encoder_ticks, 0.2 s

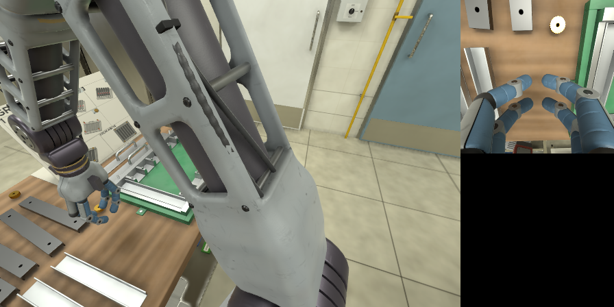R joints -13 22 119 -1 39 83, 738 103 91, 0 -2 -100, 37 -93 2, 12, tips 19 -14 146, 18 14 147, -18 14 146, -18 -14 147. Torso joints 392. Base. Camera 277 126 535, 53 -58 -62, -74 -67 0
1896,2296,3407,2032,2489,2989,12,19,-14,146,18,14,147,-18,14,146,-18,-14,147,392,0,0,2048

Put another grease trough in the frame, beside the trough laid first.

1813,2285,3424,2047,2484,3060,12,19,-14,146,18,14,146,-18,14,147,-18,-14,147,392,0,0,2048
